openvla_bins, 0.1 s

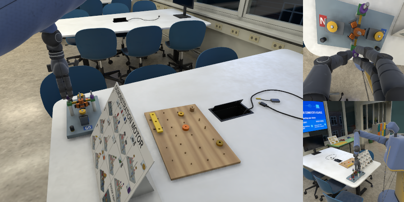R -402 -33 959, 3 88 48, 45 42 -79, 1, tips 0 -13 176, 15 13 177, -15 9 177. Base. Camera 650, -1 -83 -56

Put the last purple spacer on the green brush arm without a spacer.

128 129 129 128 128 128 0 128 128 128 128 128 128 128 128 128 128 128 128
